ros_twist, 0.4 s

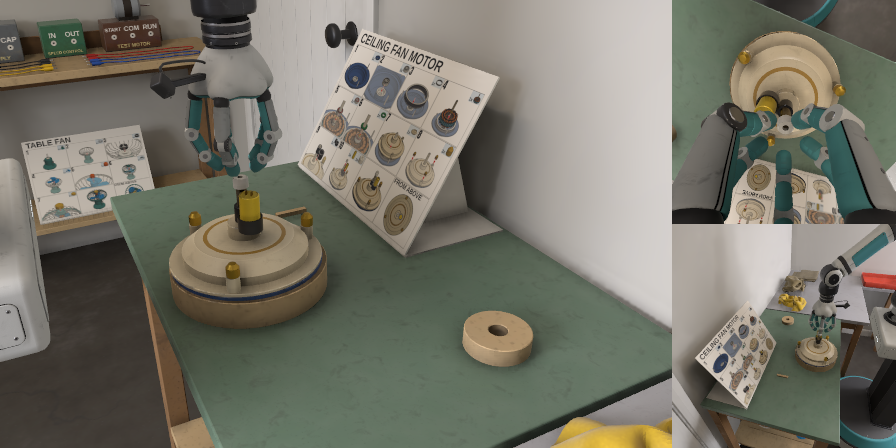R 425 140 196, 0 0 -100, 56 83 0, 36, tips 0 -26 147, 25 -8 147, 15 21 147, -16 21 147, -25 -8 147. Base. Camera 197 -640 511, 38 80 -46, 90 -43 -1

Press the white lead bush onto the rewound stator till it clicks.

twist: {linear: {x: 0.002, y: 0.001, z: 0.145}, angular: {x: 0.01, y: 0.01, z: 0.00}}
gripper: {position: 0.036}
thumb: {thumb_x: 0.000, thumb_y: 0.000, thumb_z: 0.000}
index: {index_x: 0.000, index_y: 0.000, index_z: 0.000}
middle: {middle_x: 0.000, middle_y: 0.000, middle_z: 0.000}
ring: {ring_x: 0.000, ring_y: 0.000, ring_z: 0.000}
little: {little_x: 0.000, little_y: 0.000, little_z: 0.000}
cmd_vel: {linear: {x: 0.000, y: 0.000}, angular: {z: 0.000}}
